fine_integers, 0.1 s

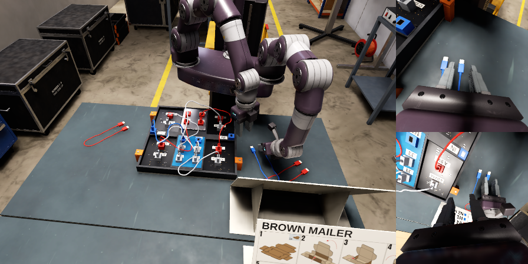R 323 153 191, -6 7 -100, -80 60 9, 36. L 230 249 37, -60 -37 -71, -52 86 0, 36. Base. Camera 1031 226 837, -68 -25 -69, -34 94 0
32317,15322,19083,13910,-27872,-1336,3580,22952,24871,3669,6343,-22888,2684,3568,0,0,0

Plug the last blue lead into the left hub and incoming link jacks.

32318,15313,19088,13913,-27873,-1335,3580,22666,24527,3374,6606,-22818,2681,3568,2,-1,-1
